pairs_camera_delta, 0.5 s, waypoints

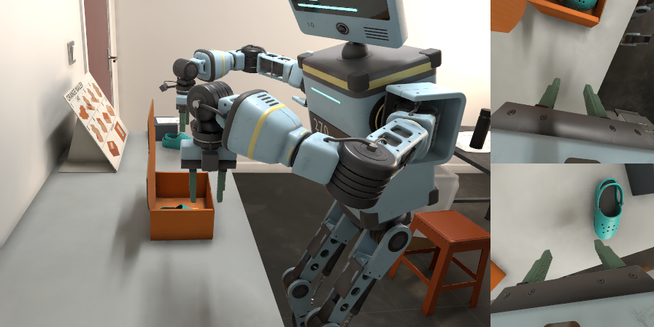R -230 -146 1473, -8 92 39, 1 -39 92, 82. L -83 69 833, -8 92 39, 98 0 19, 45. Base. Camera 594, 8 -92 -39

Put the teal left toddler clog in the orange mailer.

R: position x=-28 y=-10 z=+102 rotation rx=+0.1 ry=+2.4 rz=+0.9 grip=+3 | L: position x=+0 y=+0 z=+0 | base forward=+0 left=+0 turn_left=+0.0
